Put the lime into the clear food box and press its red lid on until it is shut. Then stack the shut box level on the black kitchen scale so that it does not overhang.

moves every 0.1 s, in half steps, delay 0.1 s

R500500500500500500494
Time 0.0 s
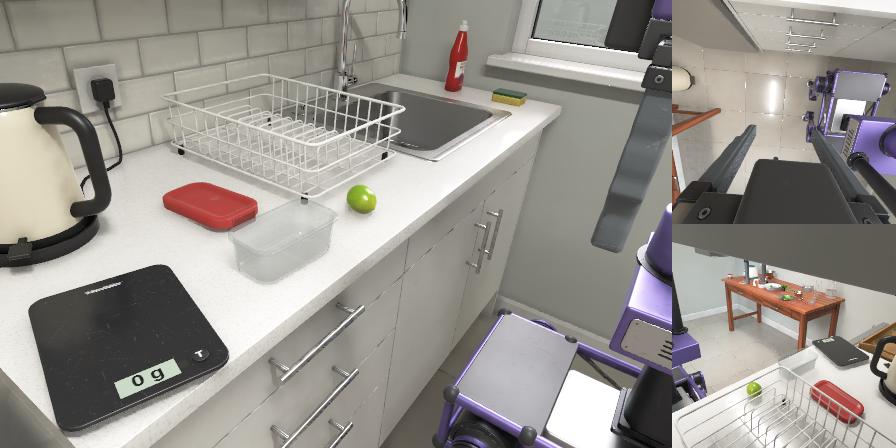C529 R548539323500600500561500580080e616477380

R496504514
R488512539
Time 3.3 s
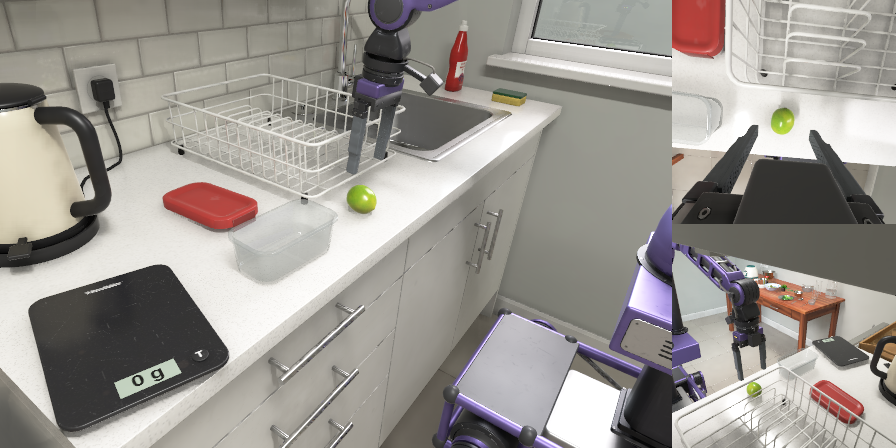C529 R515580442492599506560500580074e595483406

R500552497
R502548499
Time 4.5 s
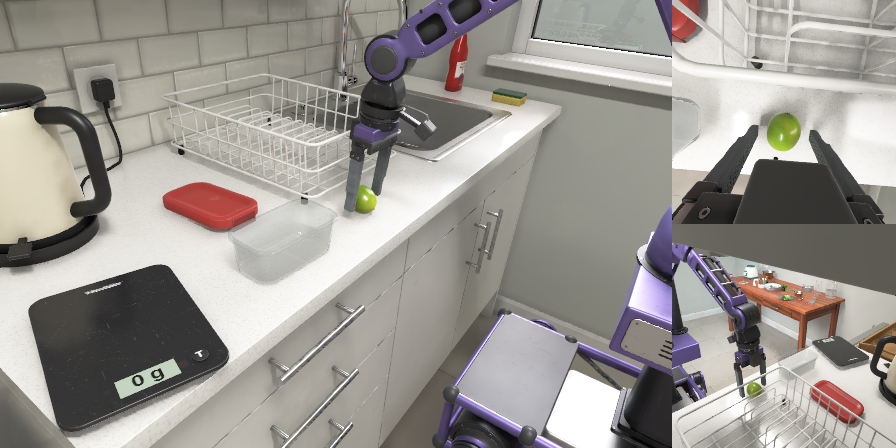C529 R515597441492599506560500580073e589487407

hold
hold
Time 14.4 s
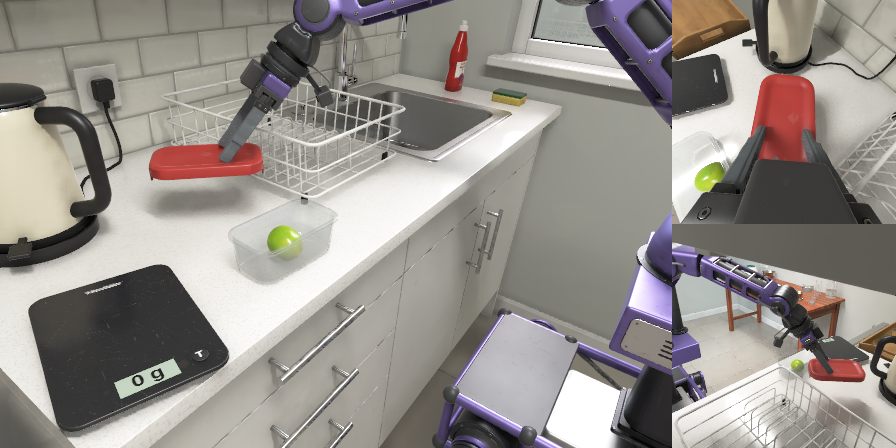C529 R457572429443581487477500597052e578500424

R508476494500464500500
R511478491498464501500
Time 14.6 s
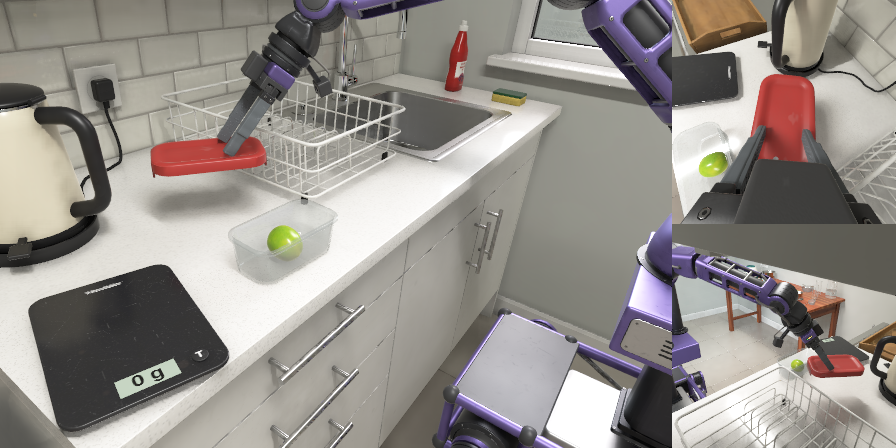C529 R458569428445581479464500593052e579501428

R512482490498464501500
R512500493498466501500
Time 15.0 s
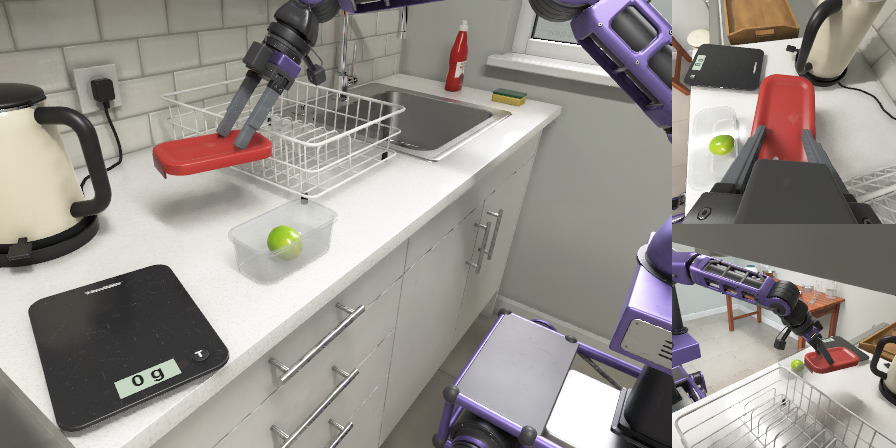C529 R461567426452580465441500581052e578505434

R500528497500472500500
R502524499500476500500
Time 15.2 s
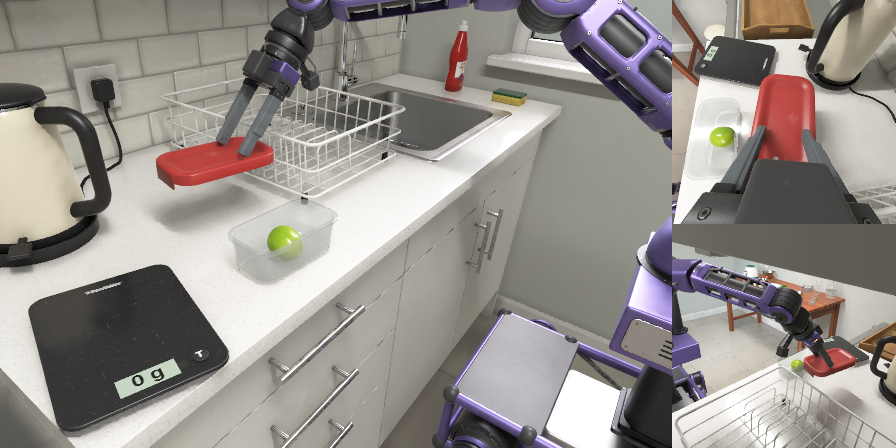C529 R461570426456580459432500573052e576509437

R502518499500482500500
R501512502500488500500
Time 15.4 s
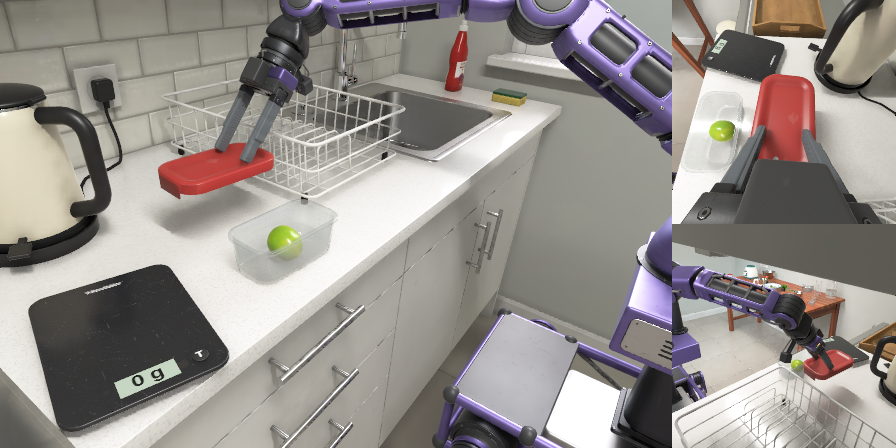C529 R461572426460580455426500567052e574513438

R499508498
R499504498498498501500
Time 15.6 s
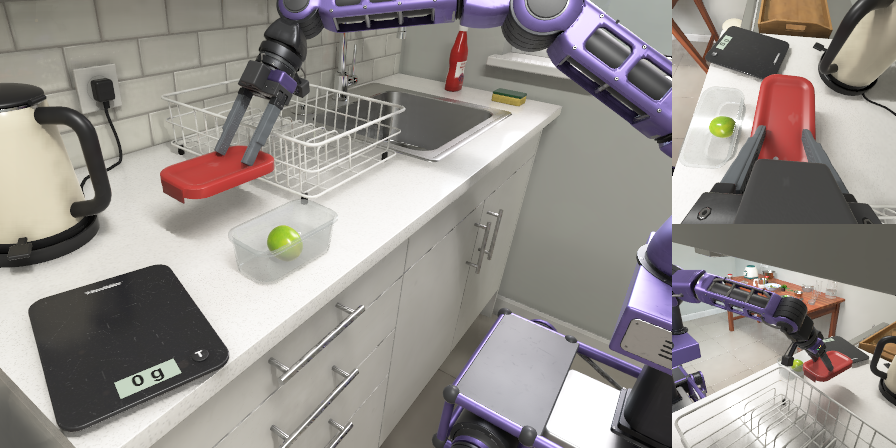C529 R461574426462580454423500564052e572516439

hold
hold
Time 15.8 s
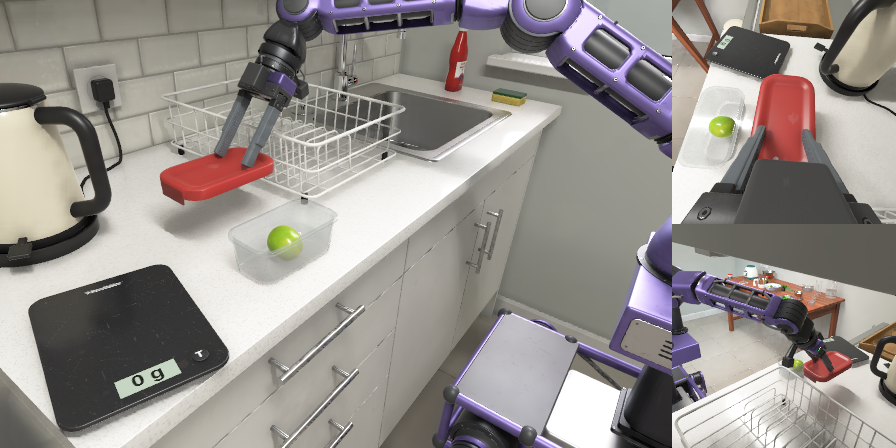C529 R461574426461580453423500564052e572516439

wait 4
R517502489
R536504478500500503500
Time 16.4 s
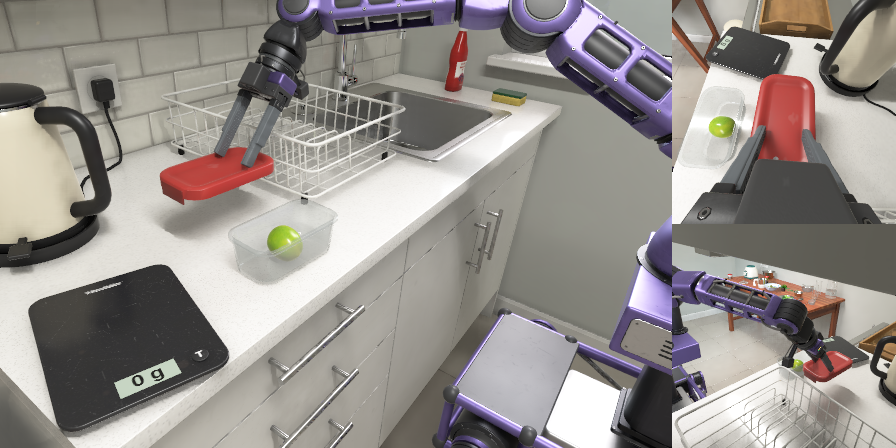C529 R461574426461580453423500564052e572516439

R557504466502500506500
R568508457502500509500e568422498
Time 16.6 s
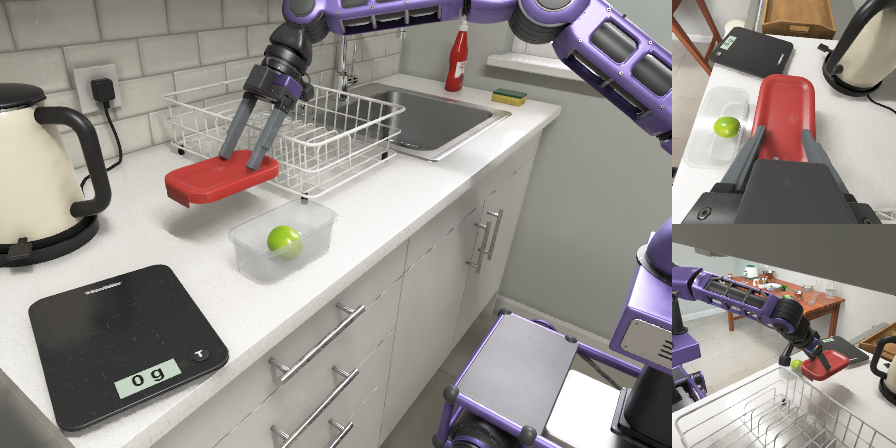C529 R465574423461579453423499564052e576512440

R574508452502500509500
R574508454501500507500
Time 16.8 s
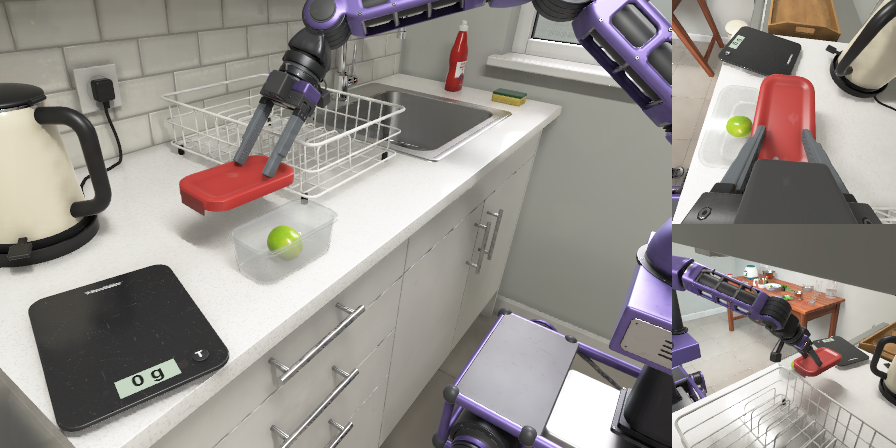C529 R472575418458578454423496564052e584503440

R568508457501500507500
R562508462499500506500
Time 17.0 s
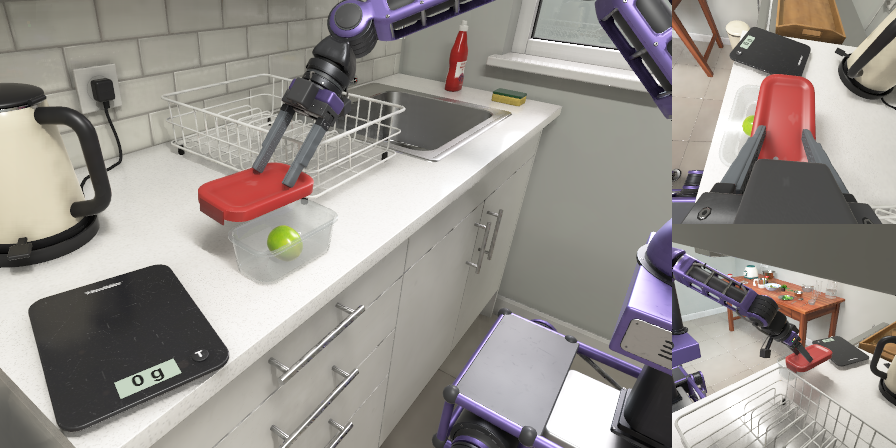C529 R480576413455577455424493564052e591496439

R550506469500498503500
R536506478
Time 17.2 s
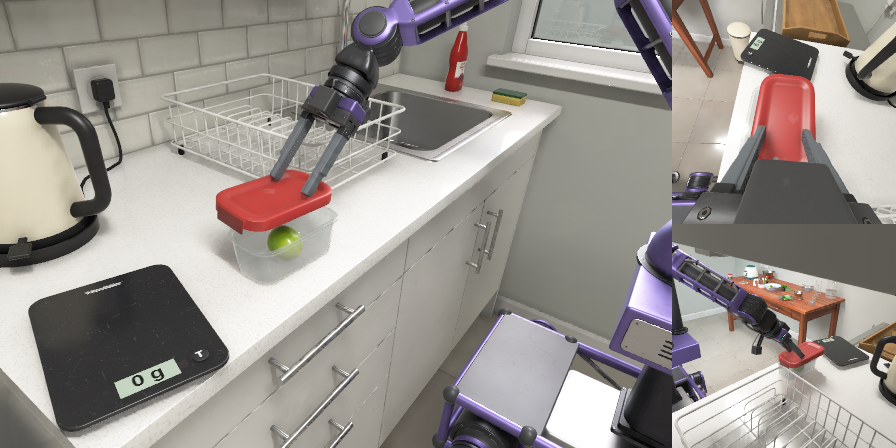C529 R486577409453576455424491564052e597492439

R520514486500500500500
R506522495
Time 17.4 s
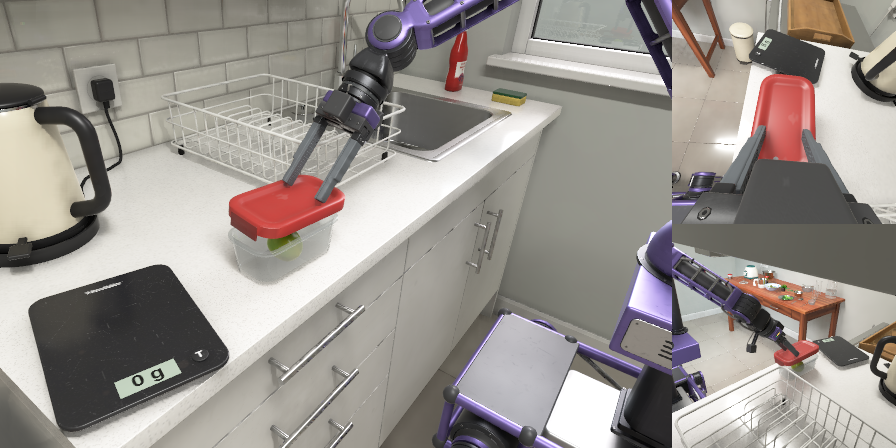C529 R491577406453576455424490564052e599490438

R500522500
R497516503
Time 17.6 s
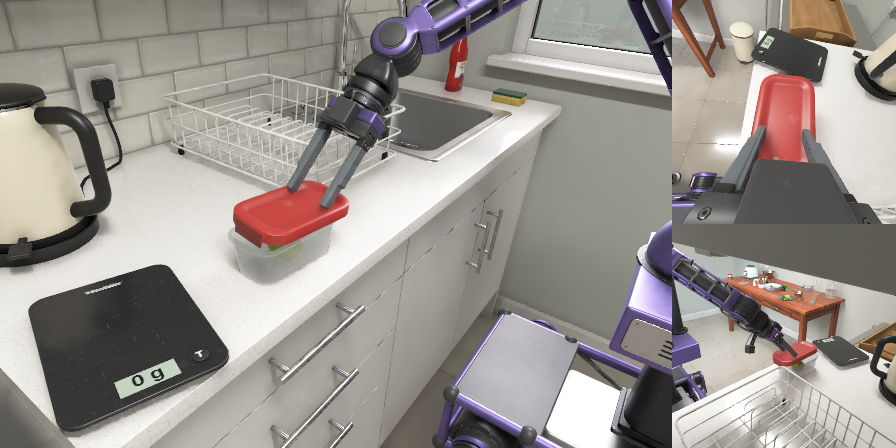C529 R491580406452576455424490564052e599490439

R489508509
R482504513
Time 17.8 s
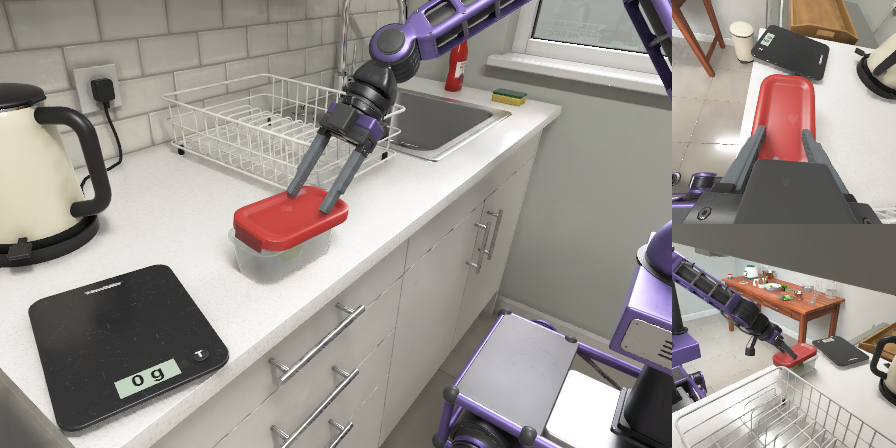C529 R491581406453576455424491564052e599491439

R480500501
R481500487
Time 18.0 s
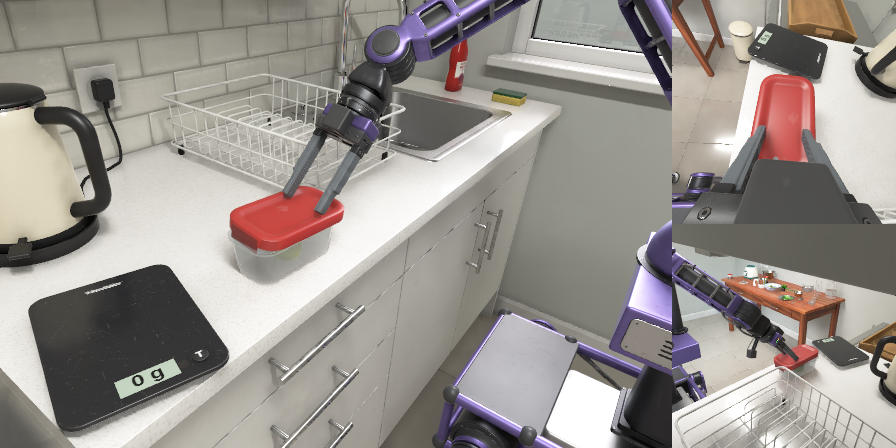C529 R489582407453576455424491564052e597492440

R484502487498500494500
R492506496497500487500
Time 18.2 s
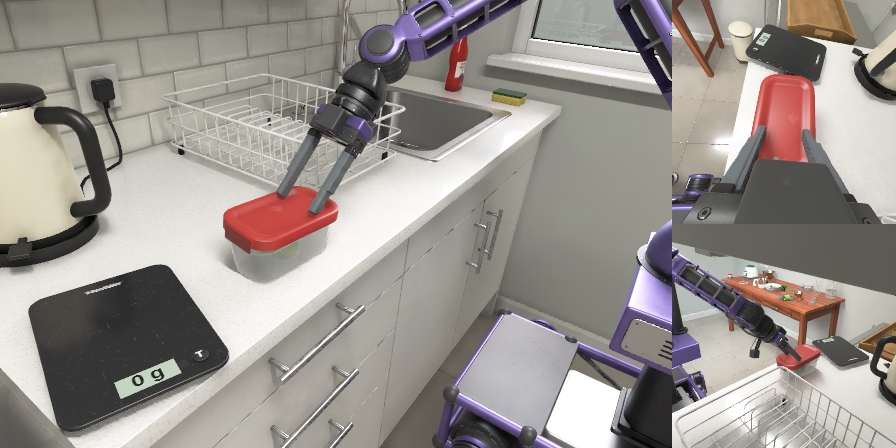C529 R487582406453576455424491564052e595493439

R494508499497500484500
R497510500498500486500
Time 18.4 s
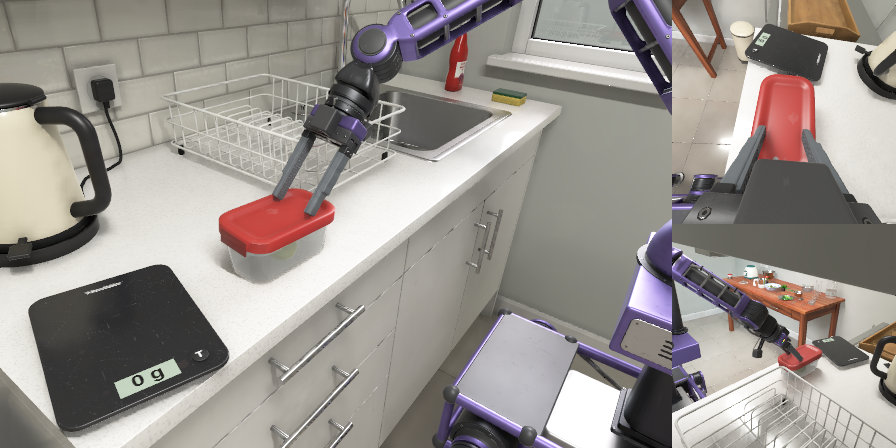C529 R486582406456577454423495564052e593494438

R497512500
R500512500499500498500
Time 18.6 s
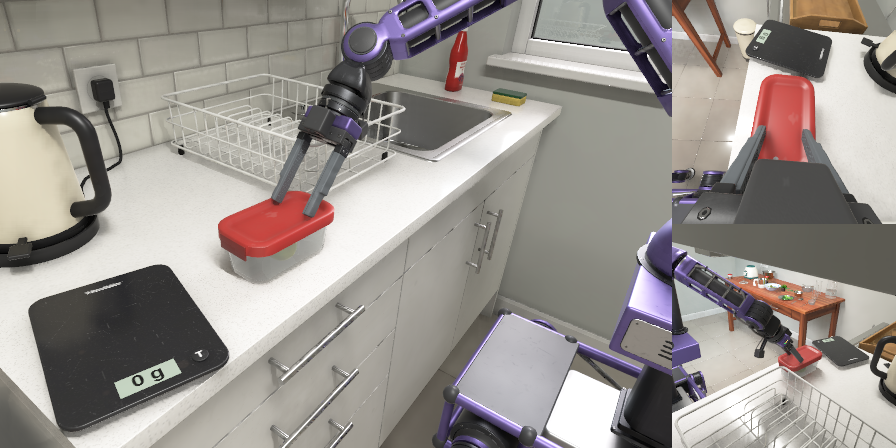C529 R486583406461579453423500564052e590495437

R500516500
R500524500
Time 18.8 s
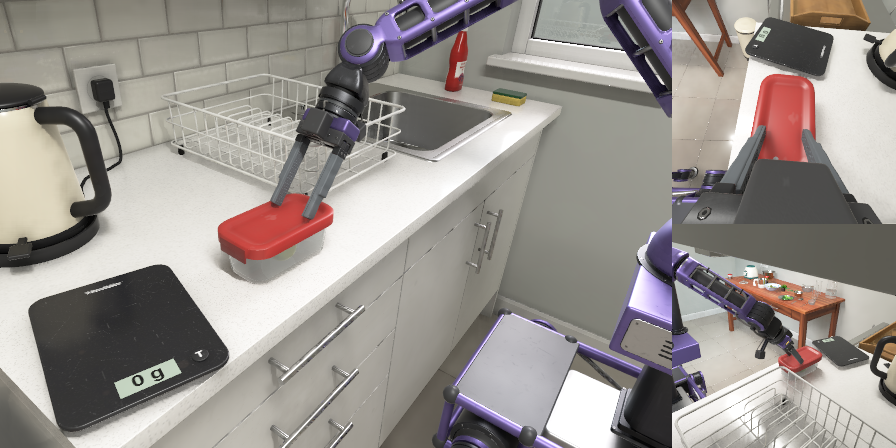C529 R486584406461579453423501564052e590496438

R500528500
R500532500
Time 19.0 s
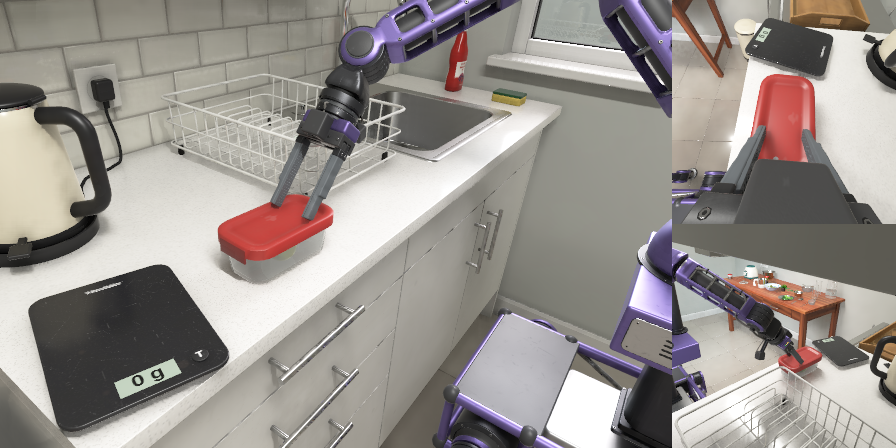C529 R486585406461579453423500564052e590496438

hold
hold
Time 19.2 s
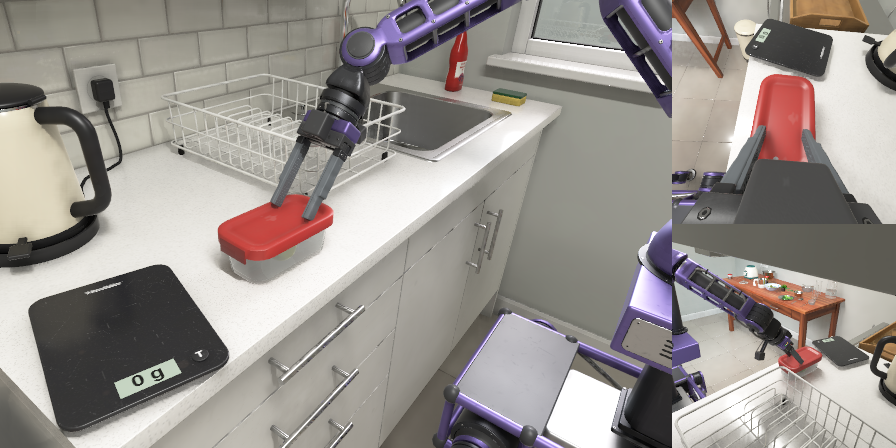C529 R486585406460578452423500564052e590497439

R500516500
R502500499
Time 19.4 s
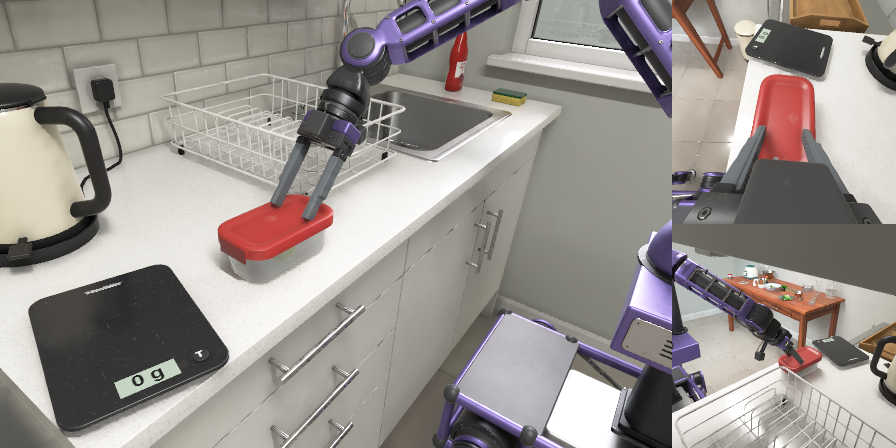C529 R486585406460578452423500564052e590497439

R500484497502502496500
R498470494502508499500
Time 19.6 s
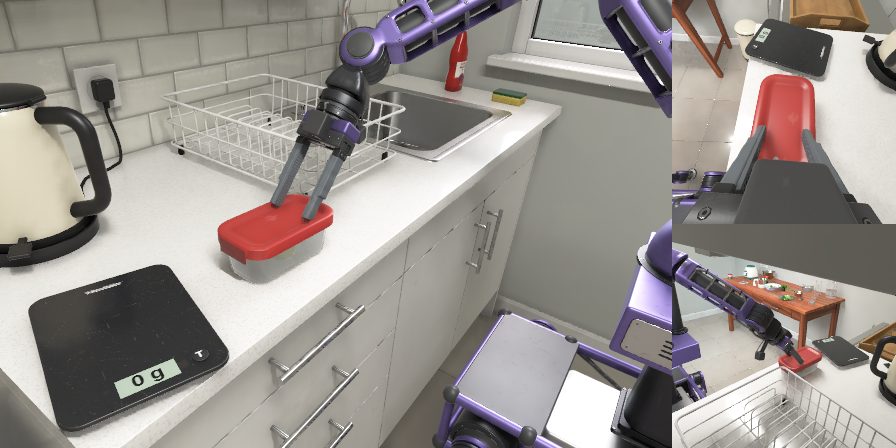C529 R486585406461579452423501564052e590496438

R489466483500518500500
R480474470500528500500
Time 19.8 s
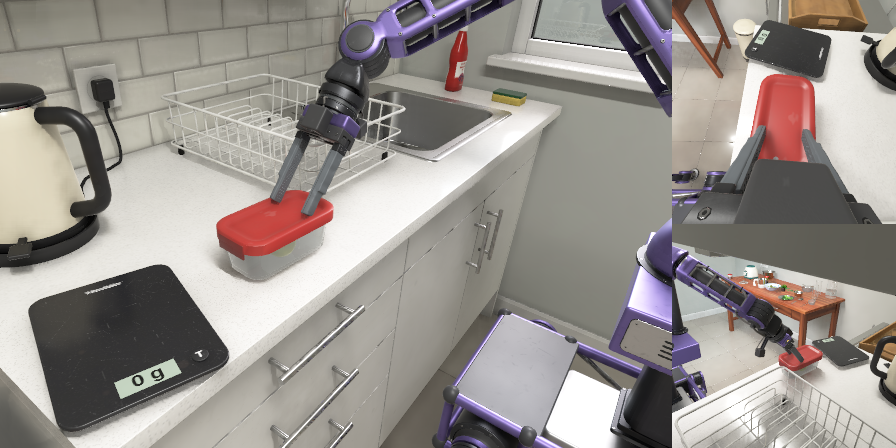C529 R485582405460579454425501566052e591495436

R474480462500534500500
R475484461500536500500
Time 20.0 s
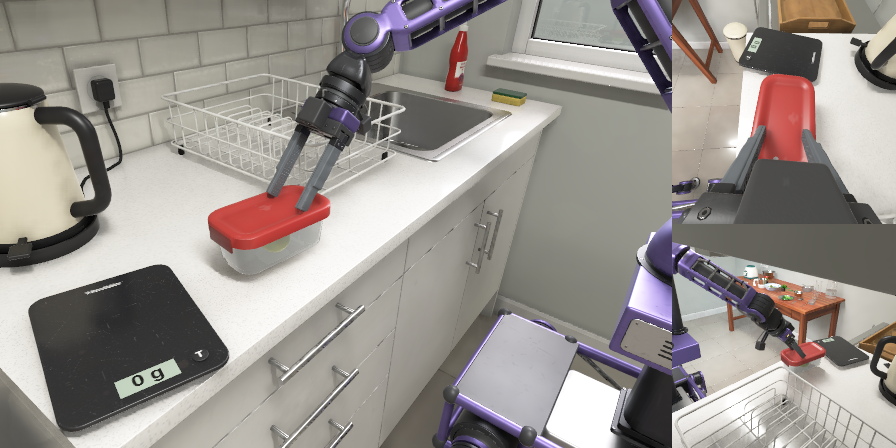C529 R483579402456579458432501573052e591492432

R475490464500538500500
R475492464500538500500
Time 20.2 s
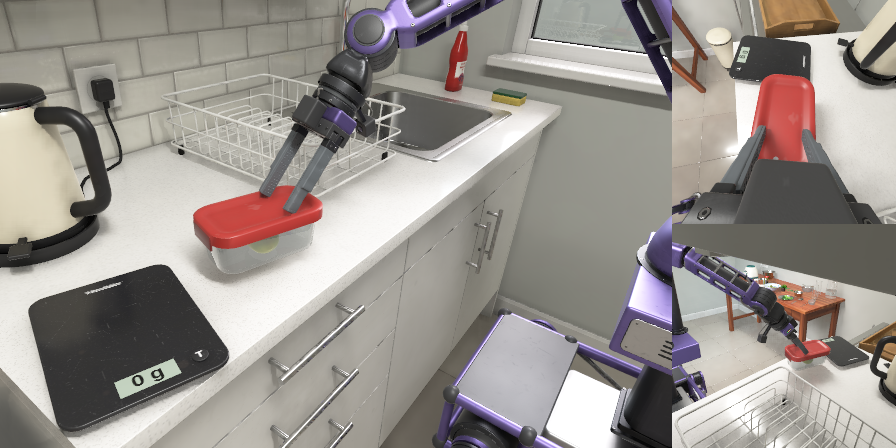C529 R480577398451580465443501582052e591489425

R477492462500538500500
R476494465500538500500
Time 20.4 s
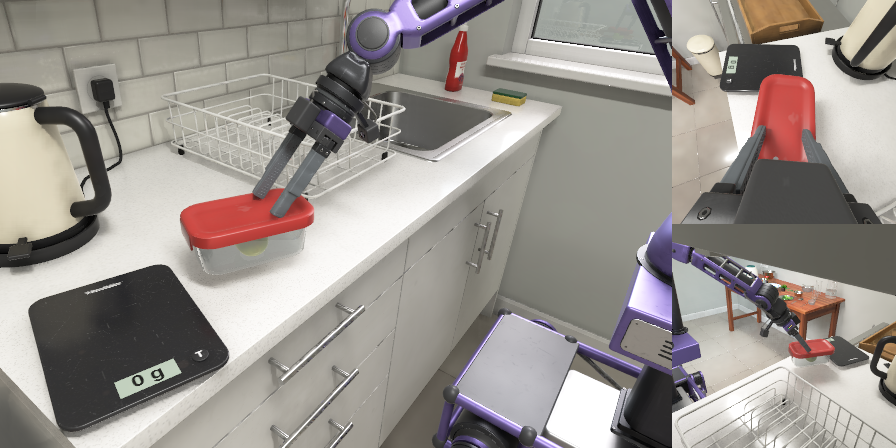C529 R478577394446580472455501589052e591488418

R475494464498538501500
R476494465498538501500
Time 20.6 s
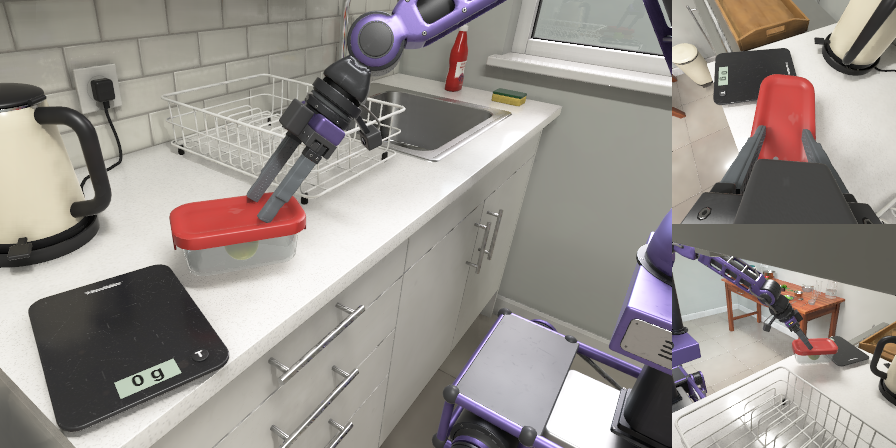C529 R475576390443580480468501595052e590487409

R476494465500538500500
R478496464500538500500
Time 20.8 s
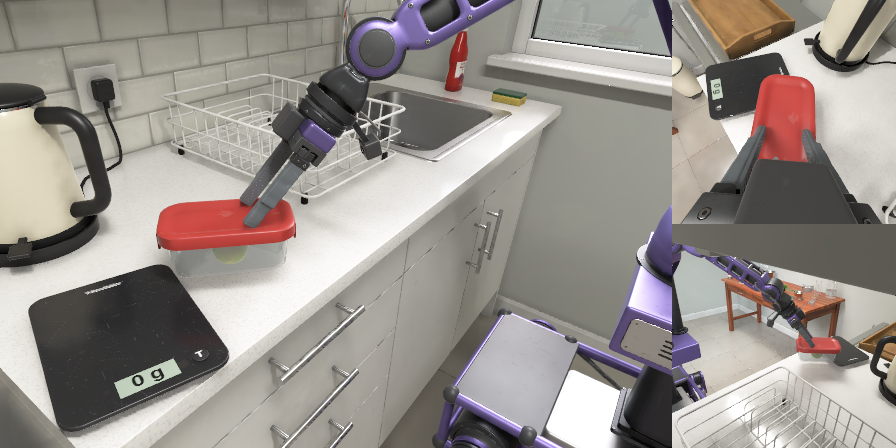C529 R472576387441580488482501598052e589487401

R477498462501538502500
R476498465501538502500
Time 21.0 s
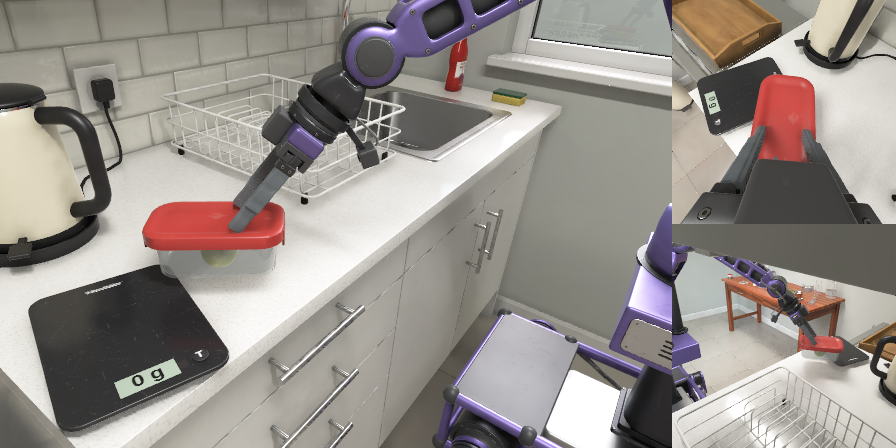C529 R470575383440580497496501600052e588488391

R475498464500538500500
R475498464498538501500
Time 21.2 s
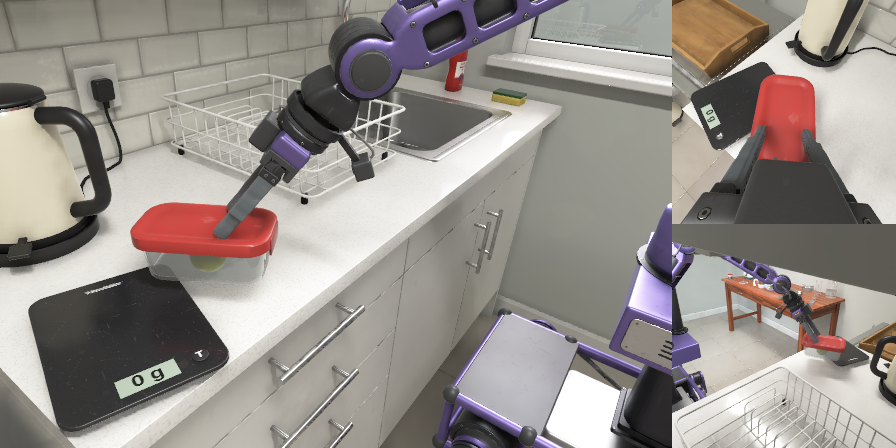C529 R467575379440580506510500599052e587491381

R474498459498536501500
R474498462501536502500
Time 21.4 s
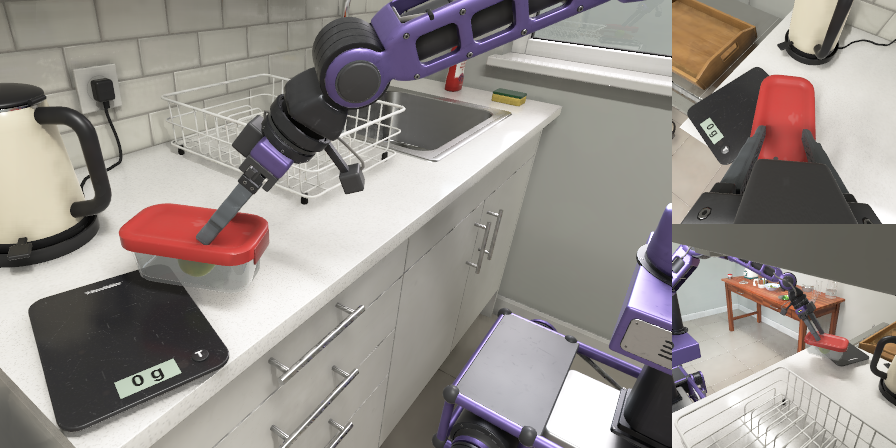C529 R464575375441580514524501597052e585496373

R475500464501534502500
R479500465500528500500
